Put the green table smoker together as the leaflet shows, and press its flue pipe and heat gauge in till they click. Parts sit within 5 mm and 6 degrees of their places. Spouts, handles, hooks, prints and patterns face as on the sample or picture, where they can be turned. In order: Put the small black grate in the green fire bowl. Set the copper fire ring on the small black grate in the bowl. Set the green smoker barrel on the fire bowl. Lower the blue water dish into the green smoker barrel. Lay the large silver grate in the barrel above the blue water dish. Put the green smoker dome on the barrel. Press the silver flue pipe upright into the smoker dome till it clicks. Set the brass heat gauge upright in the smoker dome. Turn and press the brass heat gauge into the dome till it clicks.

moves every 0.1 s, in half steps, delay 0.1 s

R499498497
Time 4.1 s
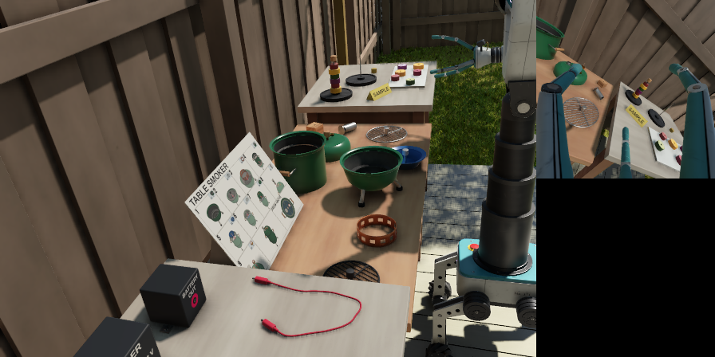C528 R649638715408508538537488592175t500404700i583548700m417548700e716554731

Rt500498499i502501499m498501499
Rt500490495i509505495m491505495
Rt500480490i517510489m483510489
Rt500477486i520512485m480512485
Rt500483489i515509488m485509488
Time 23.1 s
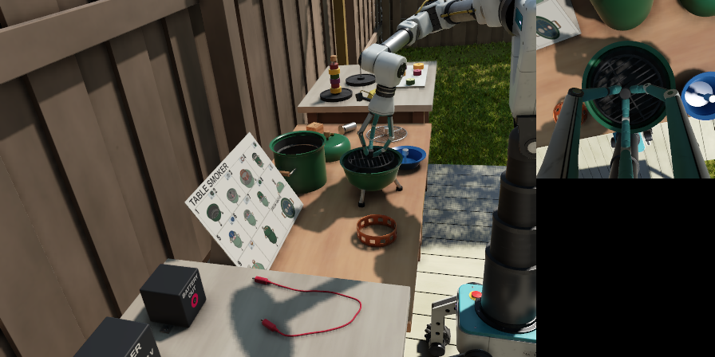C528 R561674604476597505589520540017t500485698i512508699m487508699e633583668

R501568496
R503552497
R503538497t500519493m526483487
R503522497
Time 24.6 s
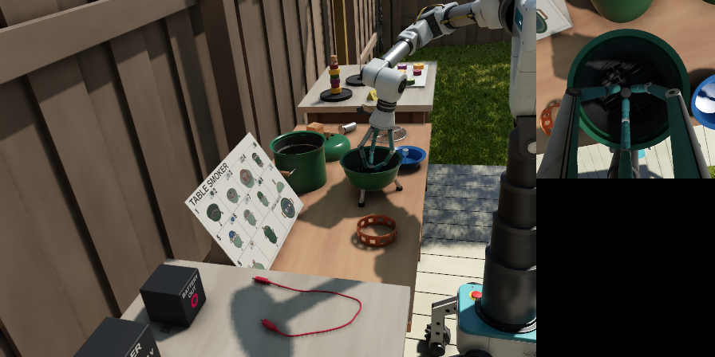C528 R561683604475597505589521541025t500481698i515510699m484510699e633588666

R492420438497502497500t500483501i516509500m485509500
R488446402496504494500t500483501i516509500m485509500
R482472375494504492500t500483500i515508500m485509500e397516449
R483486361494504492500t500483500i515508500m485508500e386526432
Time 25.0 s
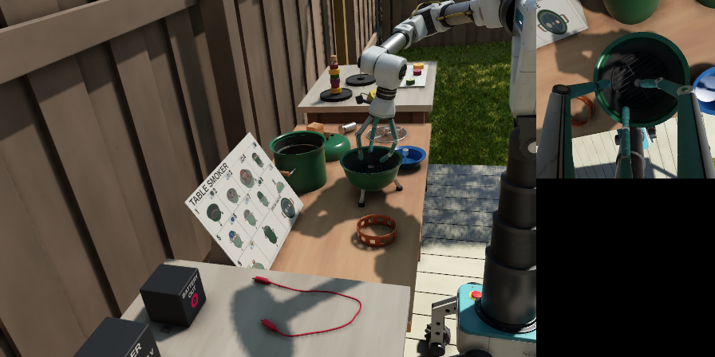C528 R560672594477597503590520539069t500458700i535521699m465520699e627585665

R483494356494504492500t500483500i515508500m485508500e385530422
R483498354494504492500t500484500i515509500m485508500e391530417
R483504356494504492500t500484500i515509500m485509500
R484512357494504492500t500489500i511507500m489507500
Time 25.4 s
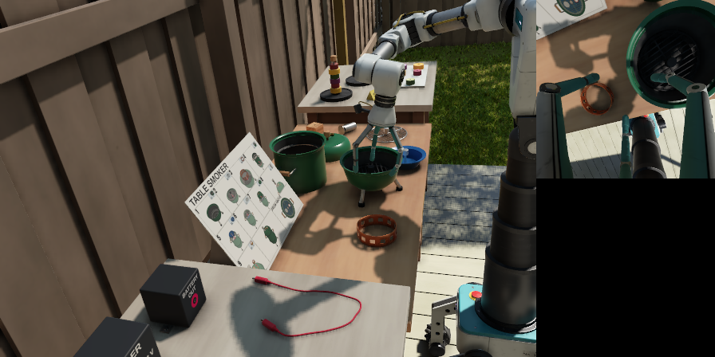C528 R557671571482598501592517537115t500435699i555532699m445531700e608589653

R484532363494504492500
R485550372494506492500i502501500
R487574392494504492500
R488590413494504494500
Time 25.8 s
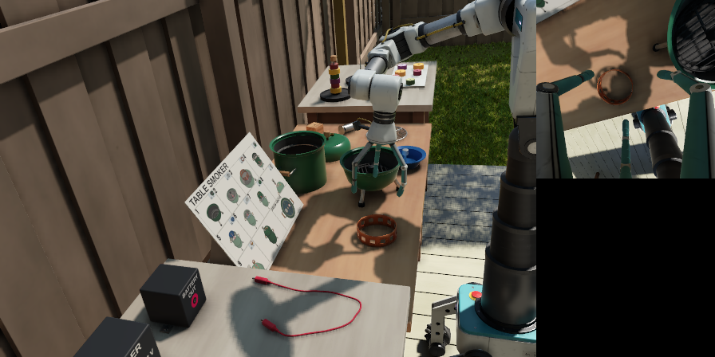C528 R555677550487599498593513534133t500427700i563537699m437537700e593596637

R491592442
R493580466
R497552484
R498526493
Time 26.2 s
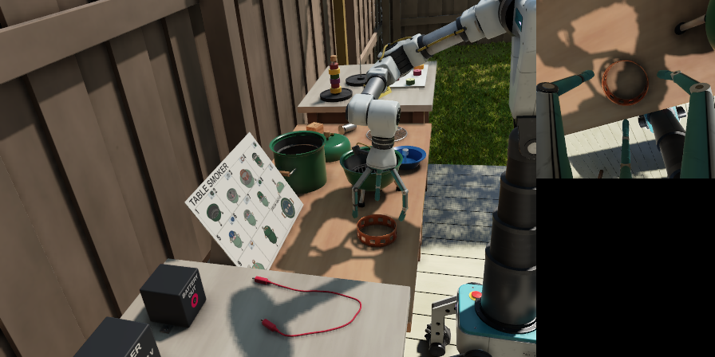C528 R553691541489599497594511532133t500427700i563537699m437537700e590605627

hold
R501502496500500500500
hold
hold
R501514498500496500500
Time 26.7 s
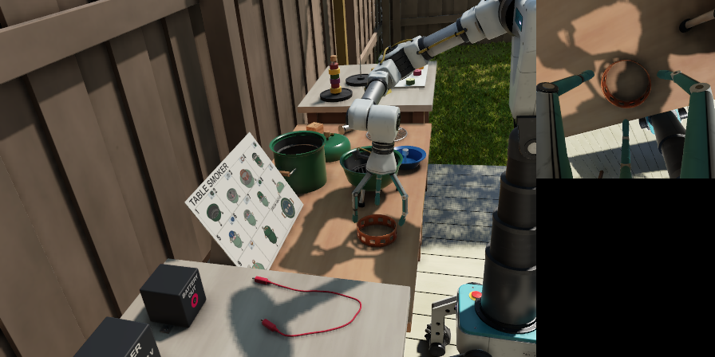C528 R553693540489599496594511532133t500427700i563537699m437537700e591607626

R499532497502494501500
R499546497502492501500
R497552497
R497550497
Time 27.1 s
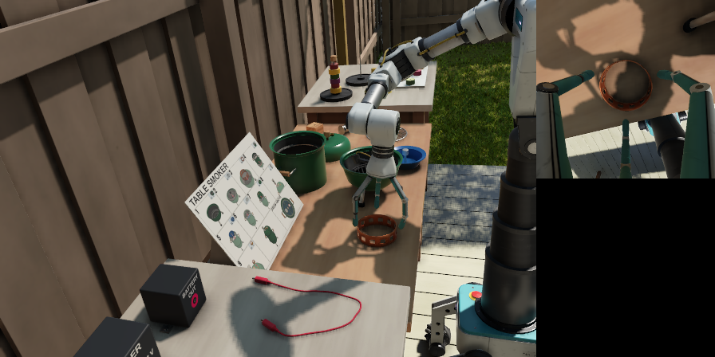C528 R553697540489599496593511535133t500427700i563537699m437537700e591609625

R497544497
R499530497
hold
hold
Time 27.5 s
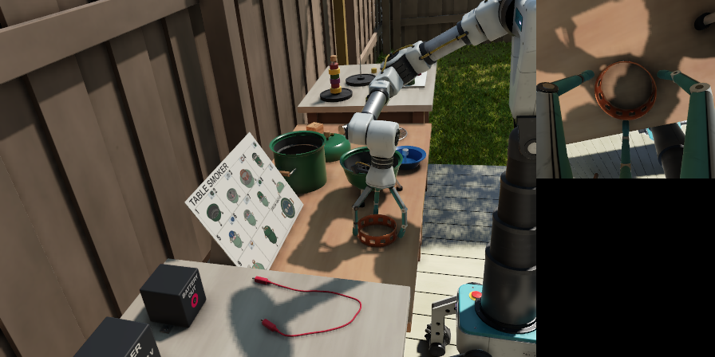C528 R552704540490599497593511536133t500427700i563537699m437537700e592612623

R501500498
hold
hold
Rt500505500i495497500m504497500
Rt500511500i490494500m509494500
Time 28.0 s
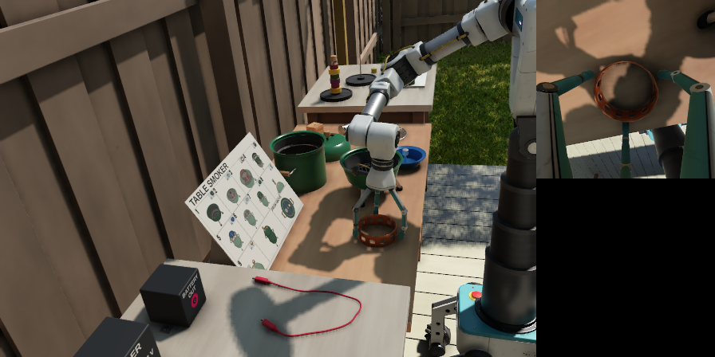C528 R552705540489599496593511536133t500427700i563536699m437537700e592612623

Rt500512500i490494500m510494500
Rt500512500i489494500m510494500
Rt500499500i501500500m510494500
Rt500503500i495496500m505498500
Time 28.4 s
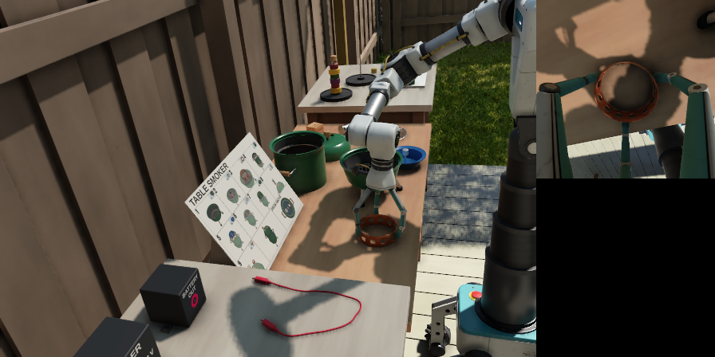C528 R552705540489599496593511536113t500438699i555533699m446531699e592612623

Rt500508500i489492500m509495500
Rt500514500i482490500m513493500
R501484498m513492500
R501462498m514492500
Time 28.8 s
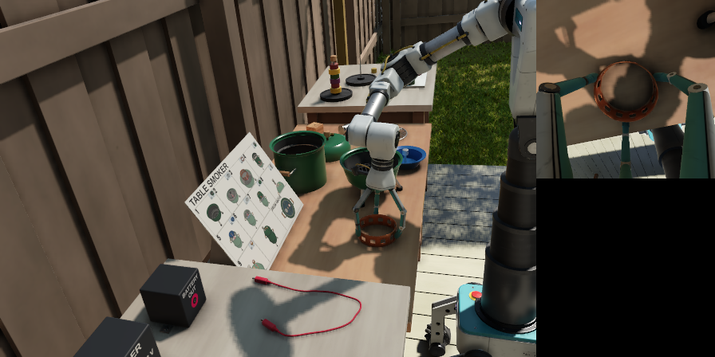C528 R552705540490599496593511536111t500438699i554532699m448530699e592612623

R501432504
R504410514500504500500i484489500e493454532
R505392529500510500500e497444544
R508382543500518500500
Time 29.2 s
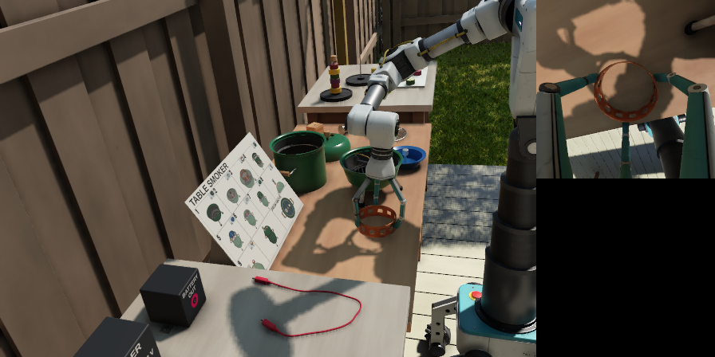C528 R552695542489599496593511535111t500438699i554532699m448530700e591608625

R510380561500524500500
R514386575500528500500
R515396590500530500500
R517414603500530500500
